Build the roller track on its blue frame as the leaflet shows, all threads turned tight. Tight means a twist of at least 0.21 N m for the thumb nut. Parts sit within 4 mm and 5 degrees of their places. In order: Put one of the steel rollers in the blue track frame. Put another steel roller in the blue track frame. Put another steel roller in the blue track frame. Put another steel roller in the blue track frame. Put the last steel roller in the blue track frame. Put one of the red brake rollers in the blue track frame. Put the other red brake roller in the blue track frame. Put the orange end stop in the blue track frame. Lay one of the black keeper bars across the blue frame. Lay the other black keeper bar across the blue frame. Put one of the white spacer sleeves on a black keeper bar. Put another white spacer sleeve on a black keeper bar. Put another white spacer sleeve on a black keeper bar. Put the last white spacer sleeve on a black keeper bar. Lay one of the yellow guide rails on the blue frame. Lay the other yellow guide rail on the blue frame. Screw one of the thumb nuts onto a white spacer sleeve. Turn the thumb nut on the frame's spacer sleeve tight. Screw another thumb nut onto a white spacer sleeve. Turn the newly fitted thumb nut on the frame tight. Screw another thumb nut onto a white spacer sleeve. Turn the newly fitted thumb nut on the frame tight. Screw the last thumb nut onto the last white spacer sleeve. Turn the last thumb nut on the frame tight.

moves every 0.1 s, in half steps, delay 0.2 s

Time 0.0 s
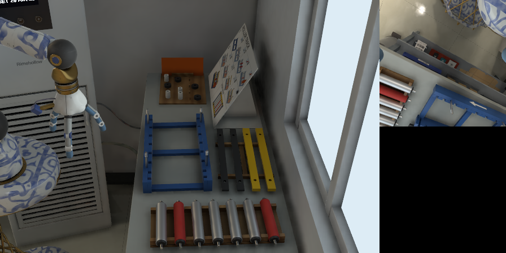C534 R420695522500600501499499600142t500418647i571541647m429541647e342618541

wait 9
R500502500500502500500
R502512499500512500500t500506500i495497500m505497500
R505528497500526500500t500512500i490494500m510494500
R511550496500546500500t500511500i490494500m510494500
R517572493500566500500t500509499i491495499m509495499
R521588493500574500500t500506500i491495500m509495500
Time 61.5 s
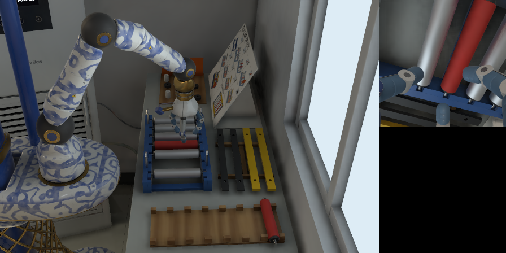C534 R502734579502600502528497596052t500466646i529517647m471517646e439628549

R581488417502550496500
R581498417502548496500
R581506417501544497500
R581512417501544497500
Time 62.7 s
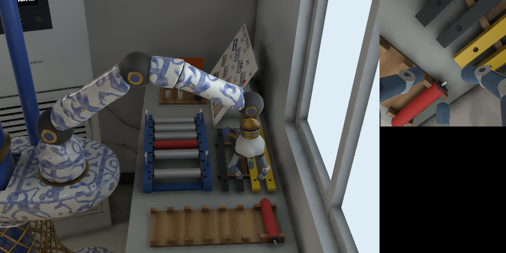C534 R551739530508600501597492525051t500466646i529516647m471517646e468653535

R541512458501524497500
R522506478501514497500
R509502492
hold
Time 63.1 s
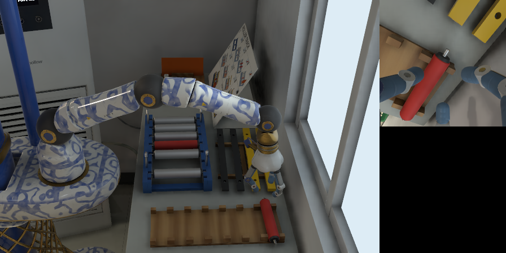C534 R560742520510600501599490505051t500466646i529516647m471517646e475665532

hold
hold
R501504486499500498500
R504508468
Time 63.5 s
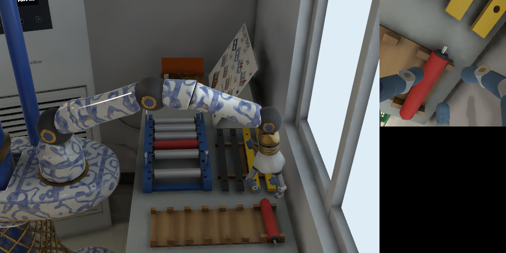C534 R560742520510599501599490505051t500466646i529516647m471517646e475665532

R507518448499498498500
R507526436498498497500
R507534443
R505542460
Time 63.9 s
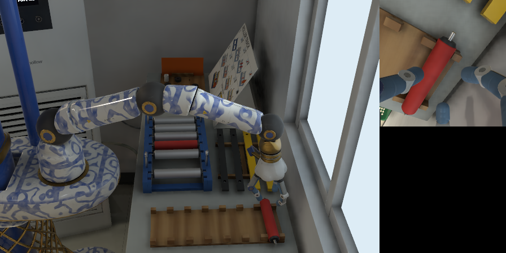C534 R561746509512599500599488506051t500466646i529516647m471517646e476669527

R502550480
R501550490
R499542498
R500532500
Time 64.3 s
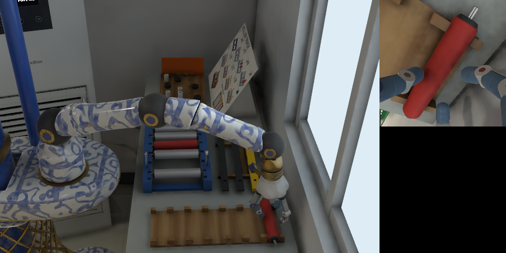C534 R562756505512599500599488506051t500466646i529516647m471517646e477676524

hold
R500504500
hold
hold
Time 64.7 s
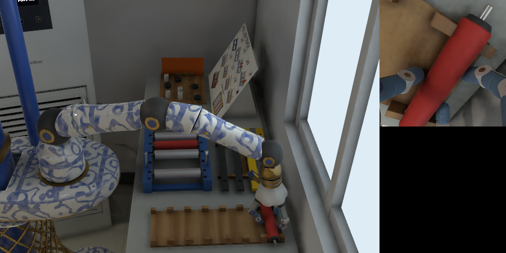C534 R562760505512599500599488506050t500467646i529516647m471517646e478677524

Rt500504500i495497500m504498500
hold
Rt500504500i495497500m504498500
Rt500499500m504497500
R500500500t500503499i496498498m503498499
Rt500506498i492495496m506496497
Rt500510497i489493495m509494496
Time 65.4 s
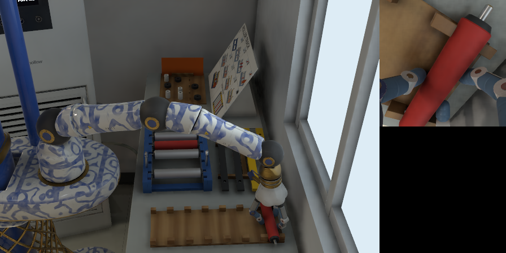C534 R562760505512599500599488506042t500469647i524514647m476514646e478677524

hold
R500488500t500509497
R498472501t500510497
R486456512500494500500
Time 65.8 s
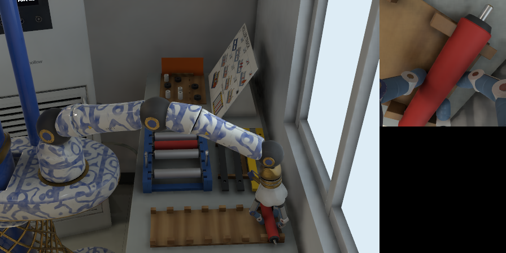C534 R562760505512599500599488506036t500470646i519513645m480513645e478677524

R464448530498484501500i495493497
R446444547498474501500
R435442556498466504500
R429442561498462504500
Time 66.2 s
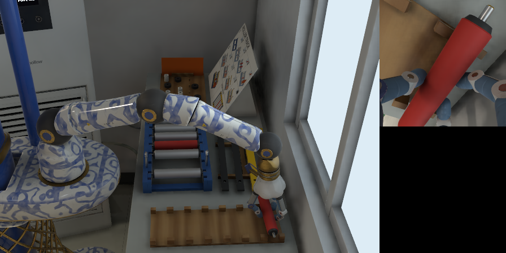C534 R557751509512599500598488513035t500471646i519513645m480513645e472663527

R425440566498460504500t500509497m504494498
R420438566498460504500i493494497m506495497
R423438567498460504500
R423440567499460505500
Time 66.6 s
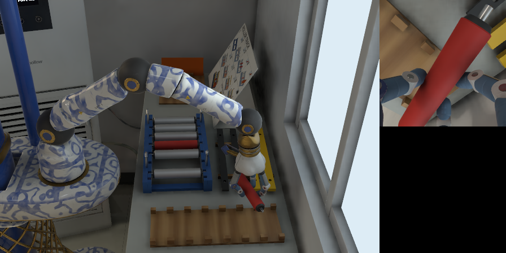C534 R542739522511599501591490539035t500470646i519513645m480513645e459644531

R423440567499460505500
R422442565498460504500
R426446563498458504500
R427452562497460506500m504495498
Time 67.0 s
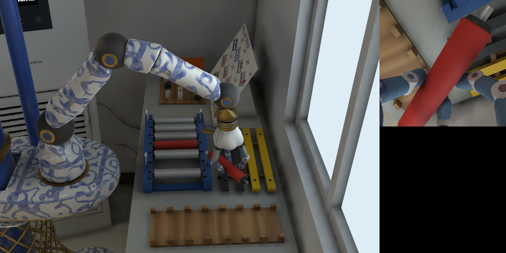C534 R524726537508600502575492566034t500470646i518513645m481513644e444631536

R427460562497462506500
R423466567498464504500
R419472572499464503500
R419486572499464505500
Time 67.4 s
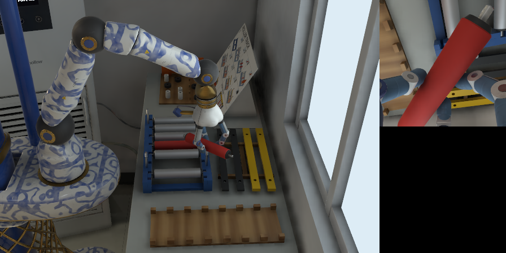C534 R511718549506600502556495583034t500470646i518513645m481513644e430624541

R423508567499462505500i495493497
R436532557498460504500
R452556541498458504500
R473580525498458504500
